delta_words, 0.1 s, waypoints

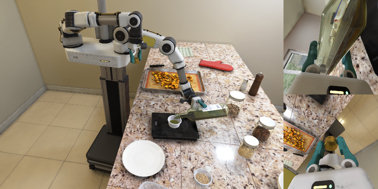R -29 396 880, 1 100 0, -72 1 -69, 31. L 338 656 772, 28 0 -96, 3 100 1, 63. Camera 753, 0 58 82, 100 0 0

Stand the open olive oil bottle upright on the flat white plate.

R right 0 cw 1 close 31 L up 2 away 1 tipleft 1 close 10
